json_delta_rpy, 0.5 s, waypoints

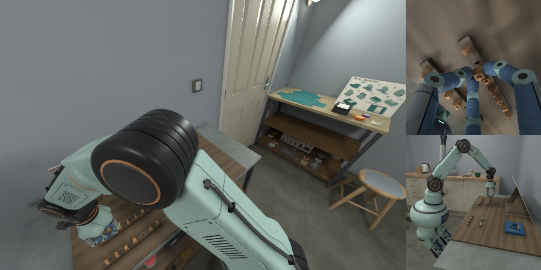R 392 306 63, 0 -1 -100, 50 -86 0, 12, tips 0 -10 147, 20 12 147, -8 3 147. Base. Camera 41 155 650, 60 -51 -61, -64 -77 0

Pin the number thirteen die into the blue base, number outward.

{"arm": {"position": {"x": 15.3, "y": -81.3, "z": 29.0}, "rotation": {"roll": 0.4, "pitch": 0.1, "yaw": 11.3}, "grip": 0.00, "thumb": {"thumb_x": 0.0, "thumb_y": 0.7, "thumb_z": -0.4}, "index": {"index_x": -2.8, "index_y": -1.6, "index_z": -1.0}, "middle": {"middle_x": 1.7, "middle_y": 0.0, "middle_z": -1.1}}, "base": {"forward": -0.2, "left": 0.1, "turn_left": 0.0}}
